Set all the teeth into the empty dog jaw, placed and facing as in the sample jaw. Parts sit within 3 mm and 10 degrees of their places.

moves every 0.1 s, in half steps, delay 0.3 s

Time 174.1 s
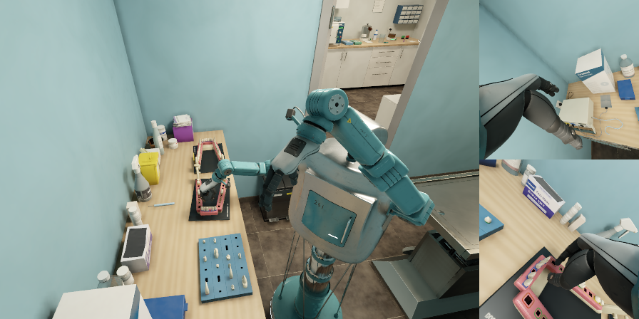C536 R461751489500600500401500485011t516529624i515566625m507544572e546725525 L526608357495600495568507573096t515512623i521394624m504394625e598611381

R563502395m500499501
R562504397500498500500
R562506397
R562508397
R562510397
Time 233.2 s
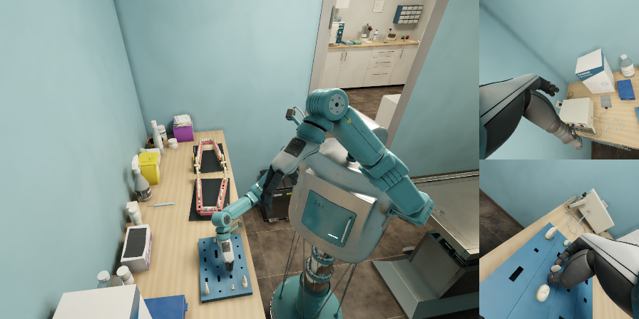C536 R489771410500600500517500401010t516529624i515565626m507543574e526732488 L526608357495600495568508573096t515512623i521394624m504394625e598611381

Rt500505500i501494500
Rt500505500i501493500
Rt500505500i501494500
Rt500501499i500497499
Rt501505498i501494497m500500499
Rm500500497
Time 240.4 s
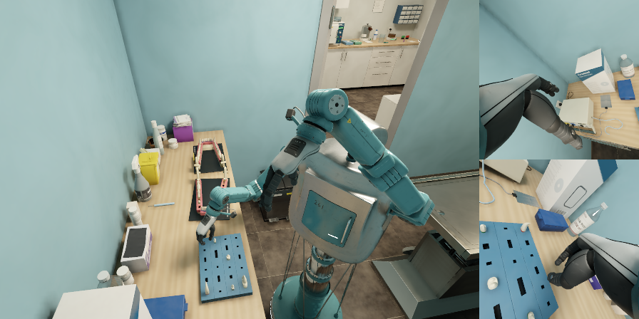C536 R464747418500600500421500439010t516529624i515565625m506543574e524731480 L526608357495600495568508573096t515512623i521394624m504394625e598611382

R506526394501542502500e479464420
R503528422498532501500e479466440
R502528453498520501500e487478464
R500522477500510500500e492488483
R499514493500504500500e496496495
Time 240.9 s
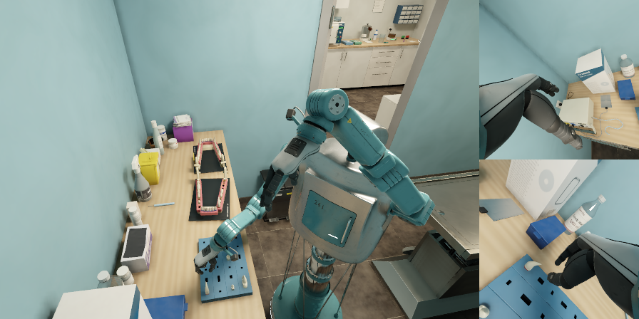C536 R466752386500600500403500476010t516529624i515565625m506543574e521725454 L526608356495600495568507573096t515512623i521394624m504394625e598611381

hold
hold
hold
R500514500499500498500e493498508
R500526500e487496513
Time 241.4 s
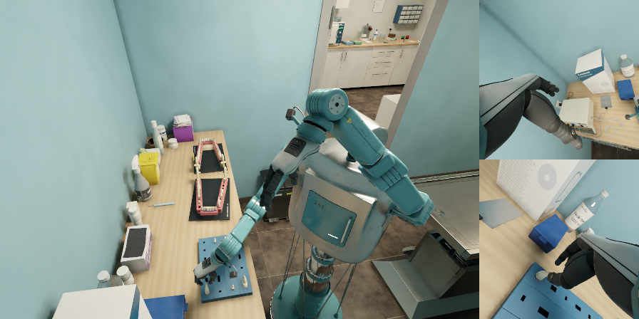C536 R467755382499600500401499483010t516529624i515565625m506543574e520723452 L526608357495600495568508573096t515512623i521394624m504394625e598611382

R498534501e493500511
R500536503
R501528502
R502518499
R500510497
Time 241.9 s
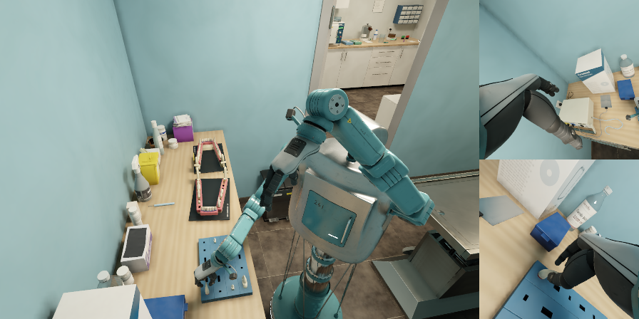C536 R466760382500600500401500483010t516529624i515565625m506543574e519723454 L526608357495600495568507573096t515512623i521394624m504394625e598611381

R500506500
hold
hold
Rt500502500i500498500
Rt499504500i500496500
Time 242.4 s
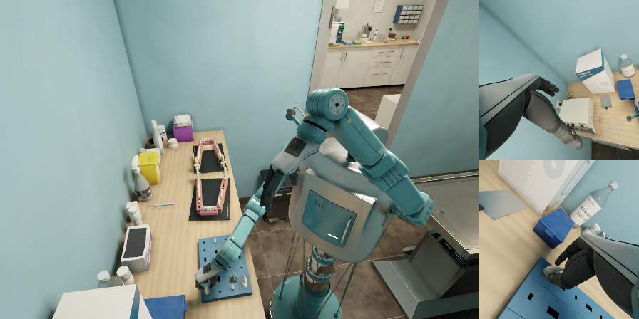C536 R467765382500600500401500483010t516529624i515565625m506543574e520724454 L526608357495600495568508573096t515512623i521394624m504394625e598611381

hold
Rt499503500i500496500
Rt500503500i500496500
Rt500503500i500496500
Rt500503500i500495500
Rt500504500i500497500
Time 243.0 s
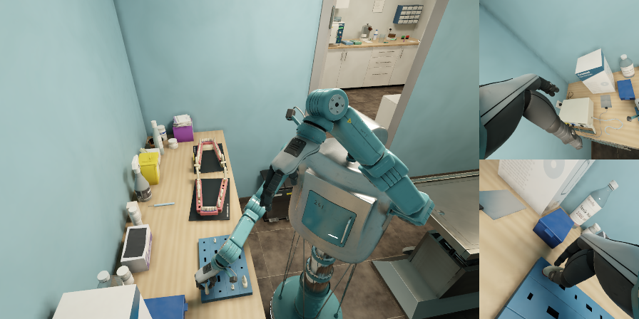C536 R467765382500600499401500483004t515533624i516561625m506543574e520724454 L526608357495600495568508573096t515512623i521394624m504394625e598611381

Rt500502499i500497499m500500499
Rt501503499i501496498m500500497
Rt501505498i501494498
Rt501506499m500500497
Rm500500497
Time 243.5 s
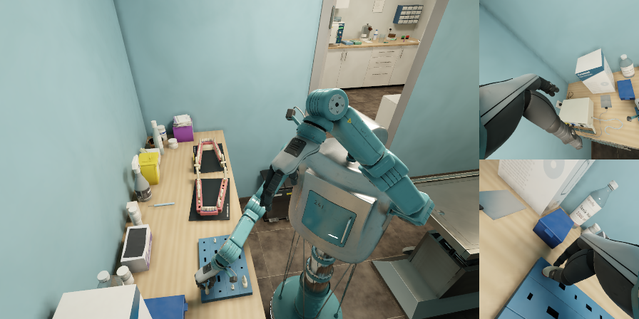C536 R467765382500600499401500483001t515535624i516558626m506544574e520724454 L526608357495600495568508573096t515512623i521394624m504394625e598611381

hold
Rm500500497
hold
R500496500
R500488500
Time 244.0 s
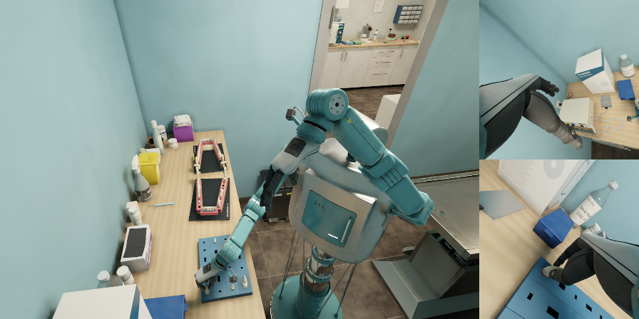C536 R467765382500600499401500483000t515535624i516557625m506544569e520724454 L526608357495600495568508573096t515512623i521394624m504394625e598611381

R500468500
R498446504
R494422525
R489412551502500499500
R486418579
